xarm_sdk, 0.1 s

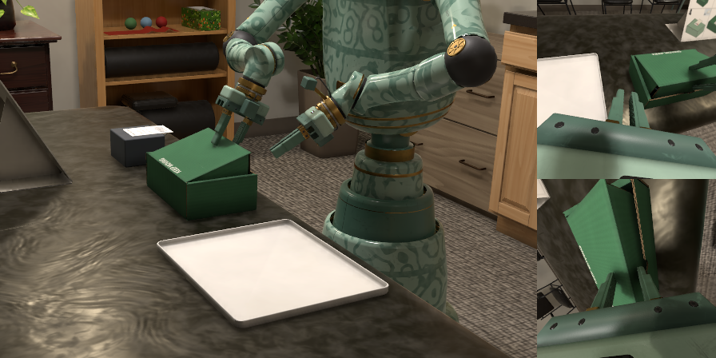R 458 -18 795, 46 -1 -89, -89 1 -46, 38. L 428 172 825, 78 -25 -58, -38 -92 -11, 11. Base. Camera 1227 1575 1294, -46 -83 -31, -88 48 3
right.set_servo_cartesian([458.5, -18.3, 795.3, -152.4, -0.1, -90.8])
right.set_gripper_position(297)
left.set_servo_cartesian([428.0, 172.0, 825.3, -169.4, -53.9, -30.7])
left.set_gripper_position(87)
base.move(0.0, 0.0, 0.0)

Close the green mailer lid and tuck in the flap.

right.set_servo_cartesian([452.2, -18.1, 789.5, -156.8, -0.5, -90.8])
right.set_gripper_position(399)
left.set_servo_cartesian([454.4, 166.4, 832.0, -172.2, -46.1, -33.4])
base.move(0.2, 0.0, 0.0)
